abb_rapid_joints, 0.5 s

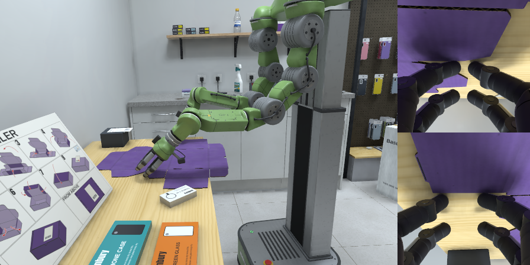R joints -10 -18 40 84 17 -90 -44, 553 -154 24, 52 -8 -85, 15 99 1, 30, tips 18 -23 146, 18 23 146, -18 23 147, -18 -23 147. L joints 10 -1 38 57 33 -61 -98, 687 247 26, 71 -11 -70, 15 99 0, 7, tips 18 12 146, 18 -11 146, -18 -12 147, -18 12 147. Torso joints 725. Base. Camera 590 1178 404, -12 -96 -26, -99 13 -4
T_ROB_R: MoveAbsJ [-10.3,-17.9,39.7,84.1,16.6,-90.1,-44.4], vmax, fine, tool0;
T_ROB_R: g_MoveTo 29.7;
T_ROB_R: Set_thumb [17.8,-23.2,146.1];
T_ROB_R: Set_index [18.4,22.5,145.7];
T_ROB_R: Set_middle [-18.4,23.5,146.8];
T_ROB_R: Set_ring [-18.4,-23.5,146.8];
T_ROB_L: MoveAbsJ [10.1,-1.0,38.5,57.4,33.4,-60.6,-97.8], vmax, fine, tool0;
T_ROB_L: g_MoveTo 6.9;
T_ROB_L: Set_thumb [18.1,11.7,146.3];
T_ROB_L: Set_index [18.4,-11.1,146.0];
T_ROB_L: Set_middle [-18.4,-11.7,146.7];
T_ROB_L: Set_ring [-18.4,12.1,146.7];
Set_torso [724.7];
Set_base [0.0,0.0,0.0];

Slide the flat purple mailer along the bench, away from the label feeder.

T_ROB_R: MoveAbsJ [-8.6,-15.2,42.9,78.8,27.1,-102.8,-45.2], vmax, fine, tool0;
T_ROB_R: g_MoveTo 35.5;
T_ROB_R: Set_thumb [19.4,-24.5,146.5];
T_ROB_R: Set_index [18.4,26.5,147.7];
T_ROB_R: Set_middle [-18.4,23.7,146.8];
T_ROB_R: Set_ring [-18.4,-23.7,146.8];
T_ROB_L: MoveAbsJ [11.2,-11.5,42.4,65.3,30.7,-62.4,-92.9], vmax, fine, tool0;
T_ROB_L: g_MoveTo 9.9;
T_ROB_L: Set_thumb [18.4,12.0,146.5];
T_ROB_L: Set_index [18.4,-13.2,148.0];
T_ROB_L: Set_middle [-18.4,-12.3,146.6];
T_ROB_L: Set_ring [-18.4,12.4,146.5];
Set_torso [723.9];
Set_base [-0.1,-0.1,0.0];
